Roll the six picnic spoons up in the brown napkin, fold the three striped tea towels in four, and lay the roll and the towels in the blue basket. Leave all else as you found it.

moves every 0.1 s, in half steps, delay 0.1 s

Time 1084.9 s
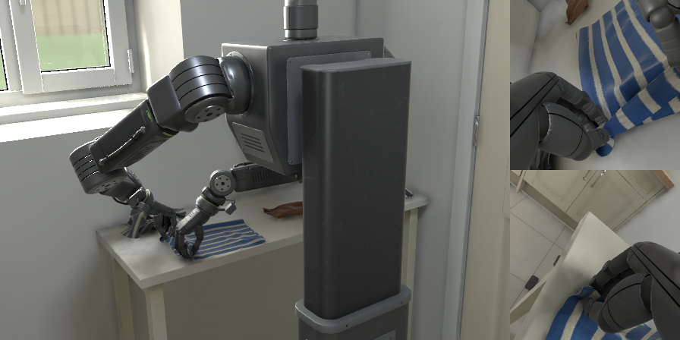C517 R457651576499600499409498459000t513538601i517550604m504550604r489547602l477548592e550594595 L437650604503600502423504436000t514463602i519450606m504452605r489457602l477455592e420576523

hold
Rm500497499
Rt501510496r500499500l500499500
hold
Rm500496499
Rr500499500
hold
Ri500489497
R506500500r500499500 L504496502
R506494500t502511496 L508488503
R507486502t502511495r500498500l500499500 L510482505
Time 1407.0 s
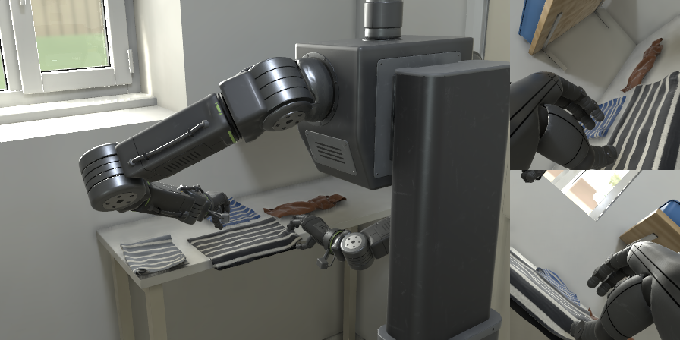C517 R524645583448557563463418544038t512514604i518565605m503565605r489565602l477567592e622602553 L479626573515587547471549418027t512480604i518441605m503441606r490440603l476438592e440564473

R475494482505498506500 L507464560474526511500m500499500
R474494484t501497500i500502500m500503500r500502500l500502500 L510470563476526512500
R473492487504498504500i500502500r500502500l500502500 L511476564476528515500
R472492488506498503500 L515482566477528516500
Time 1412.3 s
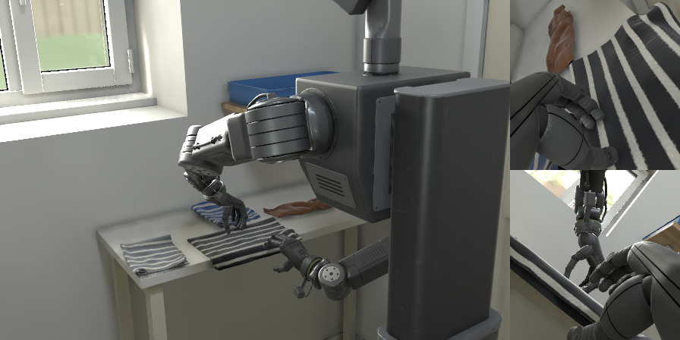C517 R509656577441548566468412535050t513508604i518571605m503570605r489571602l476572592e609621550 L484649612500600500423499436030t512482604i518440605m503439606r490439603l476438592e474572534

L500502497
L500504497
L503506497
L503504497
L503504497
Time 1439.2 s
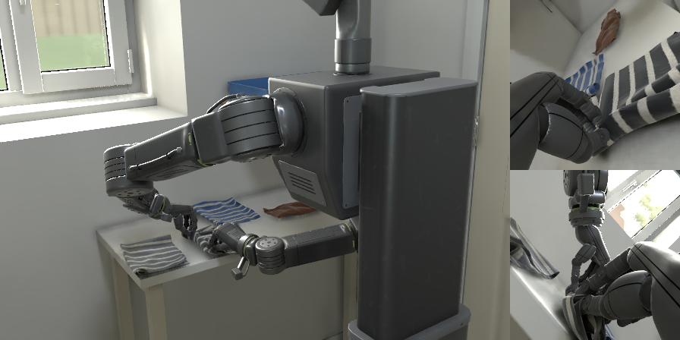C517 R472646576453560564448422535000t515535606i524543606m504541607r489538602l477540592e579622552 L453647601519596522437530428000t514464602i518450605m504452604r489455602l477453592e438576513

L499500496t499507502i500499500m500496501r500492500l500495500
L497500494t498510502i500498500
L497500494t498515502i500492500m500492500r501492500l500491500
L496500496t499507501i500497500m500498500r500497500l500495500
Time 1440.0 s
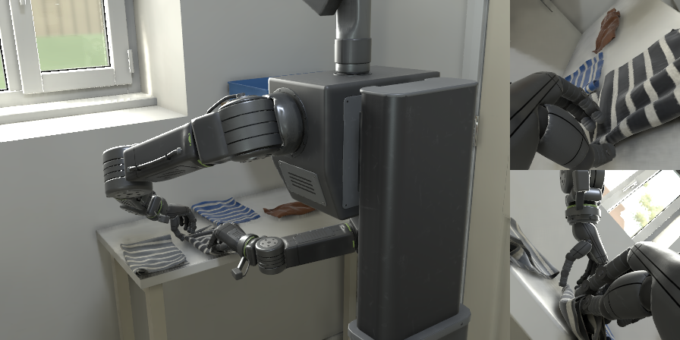C517 R472646576453560564448422535000t515535606i524543606m504541607r489538602l477540592e579622552 L451647600519596522437530428024t512479604i518442605m504442605r489442602l477441592e437576512

hold
hold
L503486500496502504500i500499500m500499500r500499500
L503472500490506507500t500501500l501499500
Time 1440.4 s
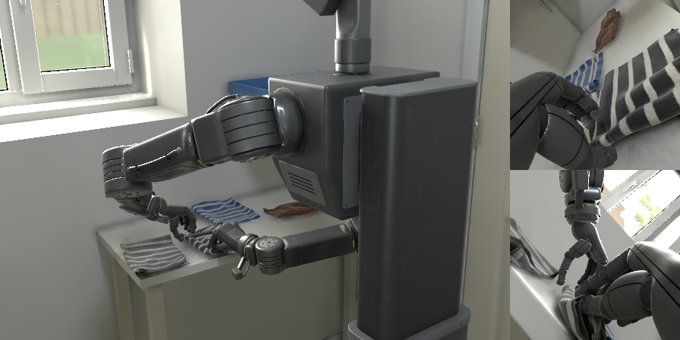C517 R472646576453560564448422535000t515535606i524543606m504541607r489538602l477540592e579622552 L451647600519596522437529428028t512481604i518441605m504441605r489440602l476438592e437576512

L507464502488510511500m500499500
L511464503487512512500
L518468505487510512500
L524468508487510512500
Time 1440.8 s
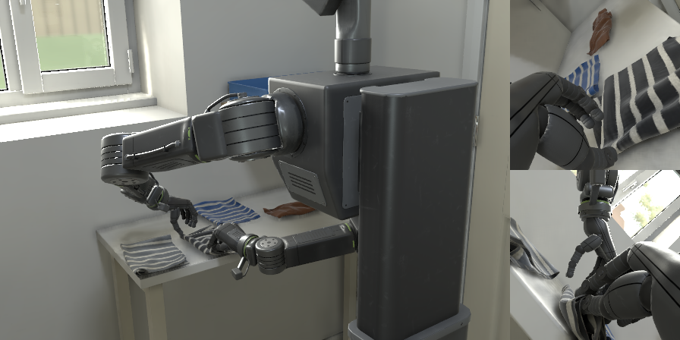C517 R472646576453560564448422535000t515535606i524543606m504541607r489538602l477540592e579622552 L452642600514598515432521430030t512482604i518440605m503440605r489439602l477437592e436570514

L529472508488510511500
L532472508490510512500
L534474507490510512500
L532474508491510511500
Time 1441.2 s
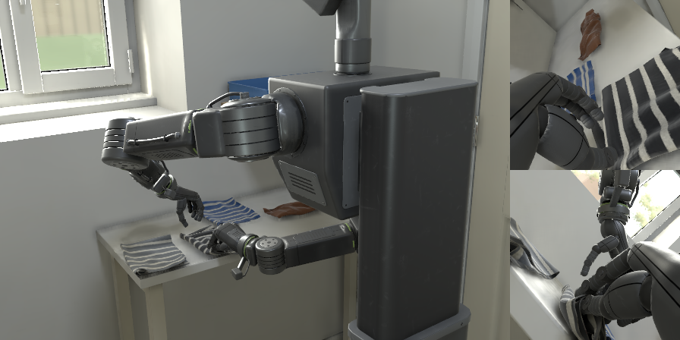C517 R472646576453560564448422535000t515535606i524543606m504541607r489538602l477540592e579622552 L456638601508599507427511433030t512482604i518440605m503440605r489439602l477437592e437563518

L524482505493508507500
hold
hold
hold
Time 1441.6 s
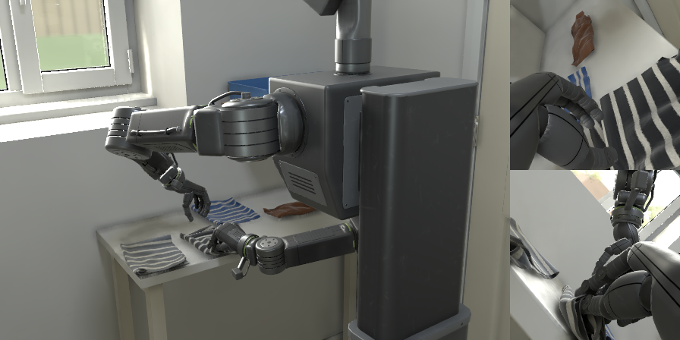C517 R472646576452560564448422535000t515535606i524543606m504541607r489538602l477540592e579622552 L459635602504600503423505436030t512482604i518440605m503440605r489439602l477437592e439559522

hold
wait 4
L514506503499504501500t500499500i500501500r500501500
L525516509498506504500t501496500m500501500l500501500
L536522515497510506500t500499500l500500499
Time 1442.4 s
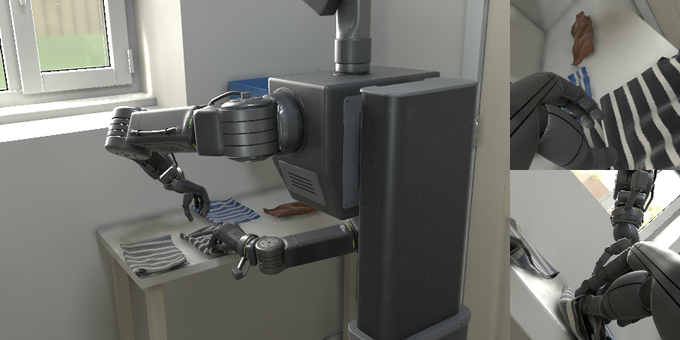C517 R472646576453560564448422535000t515535606i524543606m504541607r489538602l477540592e579622552 L460635602504600503423505436030t512482604i518440605m503440605r489439602l477437592e439559522

L539524515497510506500t501495500i500502500m500502500r500501500l500502500
L538526514497510506500t500500501i500501500r500501500
L535526511498510504500t500494499i500503500
L528524509498508504500t500502500i500500501
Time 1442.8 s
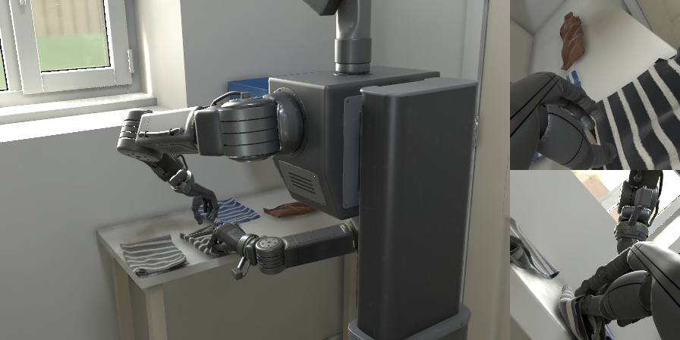C517 R472646576453560564448422535000t515535606i524543606m504541607r489538602l477540592e579622552 L465640605502600501420502441024t513478604i518442605m504441605r489441602l477439592e445562528

L522524506t500502500
L517524503i500499500
L511524503
L510524502
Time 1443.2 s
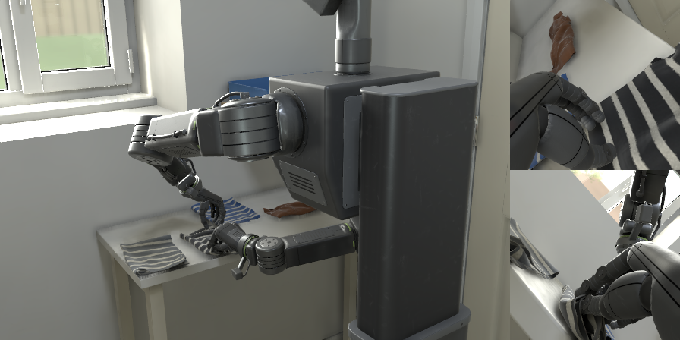C517 R472646576452560564448422535000t515535606i524543606m504541607r489538602l477540592e579622552 L469644607500600500418500443025t513479604i518442606m504442605r489441602l477440592e449565531

L508522500
L506514500
L504506499
hold
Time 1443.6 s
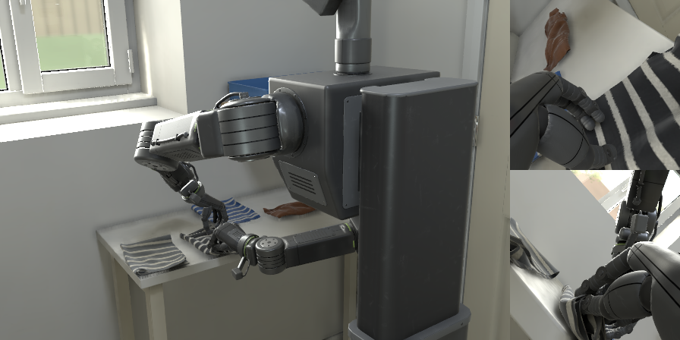C517 R472646576452560564448422535000t515535606i524543606m504541607r489538602l477540592e579622552 L471648607500600500418500443025t513479604i518442605m504442605r489441602l477440592e451568532

hold
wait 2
L501500499
L501502499
L501504499
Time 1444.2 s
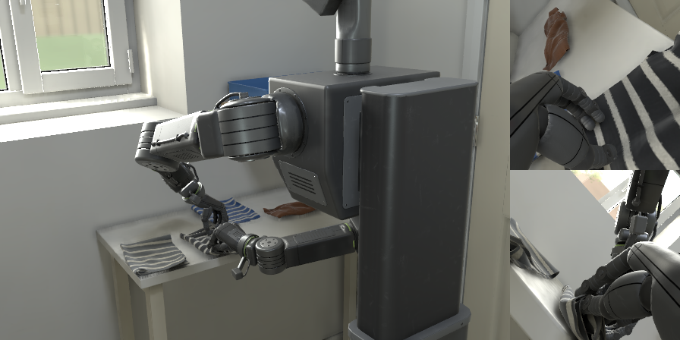C517 R472646576452560564448422535000t515535606i524543606m504541607r489538602l477540592e579622552 L471649607500600500418500443025t513479604i518442605m504442605r489441602l477440592e451568532

L501504499
hold
L503502497
L503502497
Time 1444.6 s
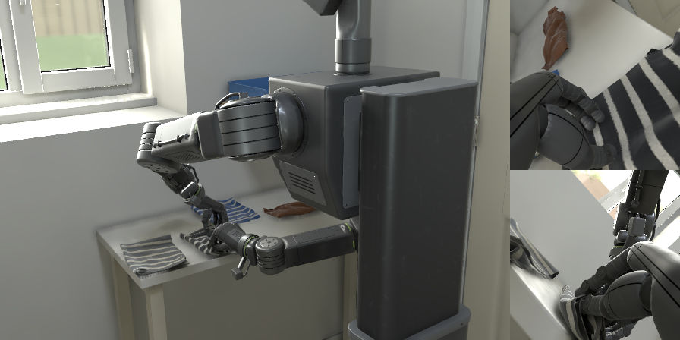C517 R472646576452560564448422535000t515535606i524543606m504541607r489538602l477540592e579622552 L471649607500600500418500443025t513479604i518442605m504442605r489441602l477440592e452569532

L503504497
L501504499
Lt500496500i500502500r500505500l500505500
L501502499t501488497i500506498m500503499r500506500l500506500
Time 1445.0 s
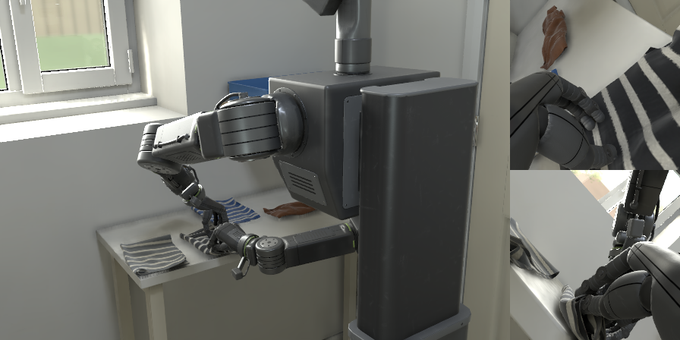C517 R472646576452560564448422535000t515535606i524543606m504541607r489538602l477540592e579622552 L471650607500600500418500443025t513479604i518442605m504442605r489441602l477440592e452570532

L501504499t502481494i500510497m500505498
Lt502483495i500509498m500505499r500503500l500503500
R501498499 L500500497t500493498i500504500r500502500
L500500497t499501501i500501501m500501501r500502500l500502500
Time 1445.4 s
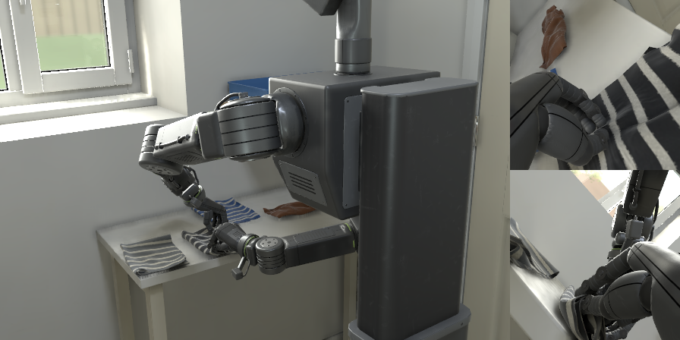C517 R472646576452560564448422535000t515535606i524543606m504541607r489538602l477540592e579622552 L471651607500600500418500443003t514464601i518449603m504446604r489447602l477446592e453571532

Lt499504502r500503500l500503500
Lt499505502i500500501r500503500
Lt499505502r500503500l500503500
hold
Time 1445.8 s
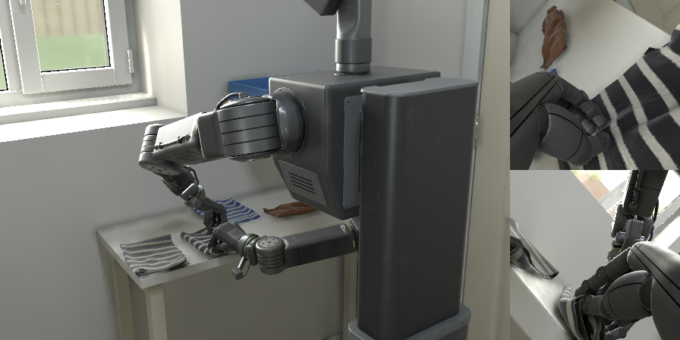C517 R472646576452560564448422535000t515535606i524543606m504541607r489538602l477540592e579622552 L471651607500600500418500443007t513468603i518450605m504447604r489450602l477449592e453570532

Lt500503501i500499500l500501500
Lt500504501i500497500m500499501r500498500l500497500
Lt500506501i500496501m500498501r500494500l500494500
Lt500506501i500496501r500494500
Lt500504501i500497501m500500501r500497500
Lt500503501
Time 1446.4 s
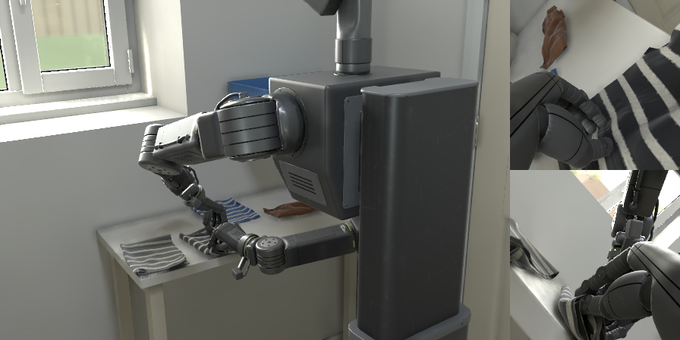C517 R472646576452560564448422535000t515535606i524543606m504541607r489538602l477540592e579622552 L471651607500600500418500443013t513473604i518449605m504446605r489447602l477445592e453570532

Lt500499500i500498500m500499500r500504500l500503500
Lt501491498i500503500m500501500r500506500l500506500
Lt501484495i500507498m500503499
Lt502481492i499509497m500505498
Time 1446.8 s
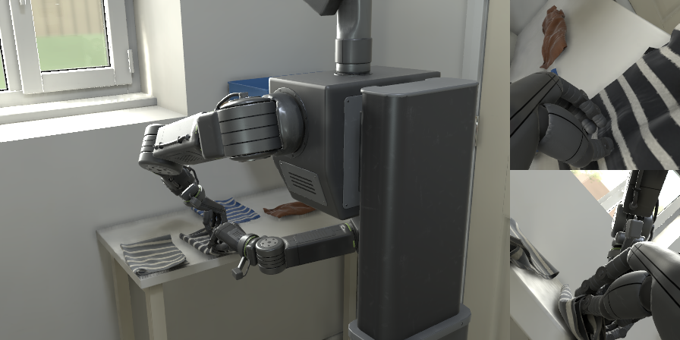C517 R472646576452560564448422535000t515535606i524543606m504541607r489538602l477540592e579622552 L471651607500600500418500443009t513470604i518449605m504447605r489450602l477448592e453570532

Lt501485494i499508497m500505499r500502500l500502499
Lt501489495
hold
L500502497t502490496i500508498r500501500l500501500
Lt502489495m500502499r500502500
Li500509497
Lt502488495m500503499l500501500
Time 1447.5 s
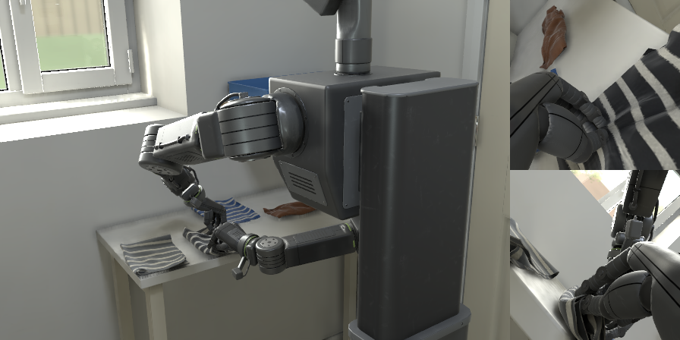C517 R472646576452560564448422535000t515535606i524543606m504541607r489538602l477540592e579622552 L471651607500600500418500443000t513463602i517452604m503451604r489453602l477452591e453570532

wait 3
Lt502488495i499510497r500501500l500501500
hold
hold
L500502497t502487494m500503499
Lr500501500
hold
Lt502486494
Ll500501500
hold
Li500511496
L501502499
L501496499
L500490497r500501500
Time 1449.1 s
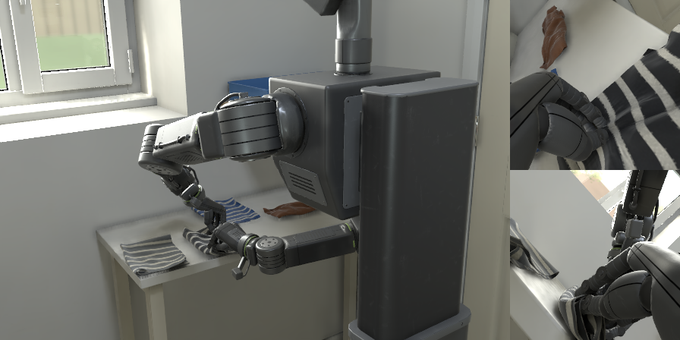C517 R472646576452560564448422535000t515535606i524543606m504541607r489538602l477540592e579622552 L471651607500600500418500443000t513463602i517452605m503453604r489456602l476455591e453570532

L499482499
L497478497
L497478497500498500500
L494480497500494500500
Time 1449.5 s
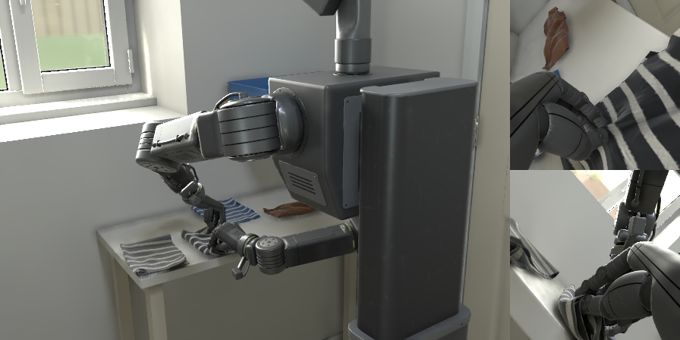C517 R472646576452560564448422535000t515535606i524543606m504541607r489538602l477540592e579622552 L470649607500600500418500443000t513463602i517451605m503453604r489456602l476455591e451569532

L490484498500490500500
L484488498500486500500
L480492497500482500500
L480496497500480500500
